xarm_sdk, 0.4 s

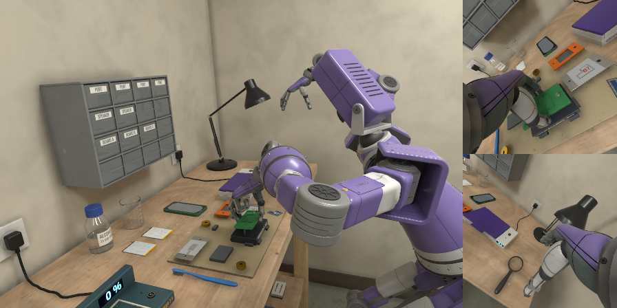R 377 -423 313, 0 0 -100, 100 0 0, 96, tips 15 -12 123, 21 106 124, 4 106 125, -13 107 122. L 469 174 63, -5 6 -100, -99 10 6, 51, tips 16 -15 125, 24 -81 126, 6 -81 125, -10 -43 56. Base. Camera 248 986 497, 30 -92 -26, -96 -29 -8
right.set_servo_cartesian([376.9, -423.1, 312.8, -180.0, 0.0, 90.0])
right.set_gripper_position(850)
right.move_thumb(14.9, -12.0, 123.1)
right.move_index(21.1, 105.6, 124.2)
right.move_middle(3.9, 106.3, 125.3)
right.move_ring(-12.6, 106.7, 121.6)
left.set_servo_cartesian([468.8, 173.9, 63.0, 176.7, 3.1, -96.0])
left.set_gripper_position(449)
left.move_thumb(16.3, -15.2, 124.6)
left.move_index(24.2, -80.9, 125.6)
left.move_middle(6.1, -80.8, 125.4)
left.move_ring(-10.3, -42.7, 55.9)
base.move(0.0, 0.0, 0.0)

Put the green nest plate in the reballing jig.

right.set_servo_cartesian([376.9, -423.1, 312.7, -180.0, 0.0, 90.0])
left.set_servo_cartesian([469.0, 173.3, 54.6, 176.9, 2.6, -95.8])
left.set_gripper_position(320)
left.move_thumb(16.4, -37.3, 120.6)
left.move_index(22.5, -70.8, 124.5)
left.move_middle(5.8, -69.8, 123.2)
left.move_ring(-10.5, -41.9, 56.6)
base.move(0.0, 0.2, 0.0)
